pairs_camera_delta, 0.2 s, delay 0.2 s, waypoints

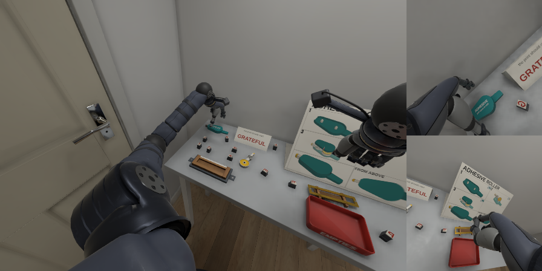R 335 75 353, 0 78 63, 80 -37 47, 0, tips 33 78 94, 28 106 124, 5 40 64, -10 37 59, -22 38 54. L 78 -84 788, 0 78 63, -61 49 -62, 96, tips 15 12 123, 24 -105 124, 6 -106 125, -10 -40 66, -22 -39 60. Camera 1305, 0 -78 -63

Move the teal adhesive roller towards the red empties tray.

R: position x=+0 y=+0 z=+0 thumb thumb_x=+0 thumb_y=+0 thumb_z=+0 index index_x=+0 index_y=+3 index_z=-2 middle middle_x=+0 middle_y=+0 middle_z=+0 ring ring_x=+0 ring_y=+0 ring_z=+0 little little_x=+0 little_y=+0 little_z=+0 | L: position x=+1 y=+2 z=+2 rotation rx=+0.0 ry=+0.4 rz=-0.2 grip=-6 thumb thumb_x=+0 thumb_y=-8 thumb_z=+1 index index_x=+0 index_y=+12 index_z=+1 middle middle_x=+0 middle_y=+9 middle_z=+0 ring ring_x=+0 ring_y=+0 ring_z=+0 little little_x=+0 little_y=+0 little_z=+0
